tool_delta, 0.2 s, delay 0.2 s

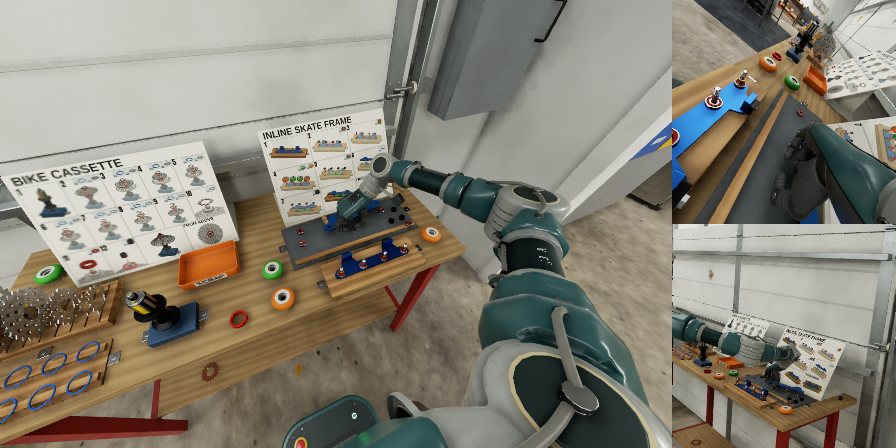R 45 548 469, 0 100 -1, -93 0 -36, 10, tips 18 29 107, 17 65 108, 7 43 74, -10 40 66, -21 39 60. Base. Head -23 48. Camera 566, 0 74 67, 100 0 0

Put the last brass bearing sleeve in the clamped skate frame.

R497497494500499500501t500500500i500500500m500500500r500500499l500500500 B500500500 E501500
